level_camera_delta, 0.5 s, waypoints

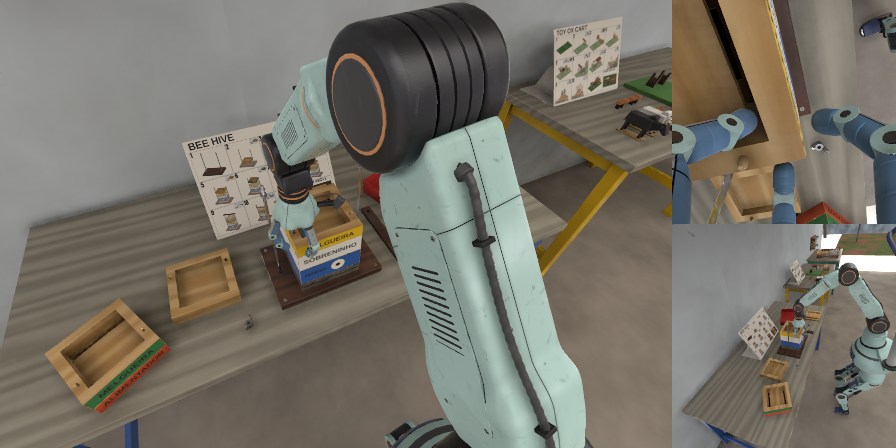R -82 578 472, 0 100 0, -34 0 -94, 47, tips 0 -31 147, 27 16 146, -27 16 147. Base. Camera 1521, 0 74 68, 100 0 0

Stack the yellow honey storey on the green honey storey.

R500504500502501500491t500506499i496498500m504498500 B500500500
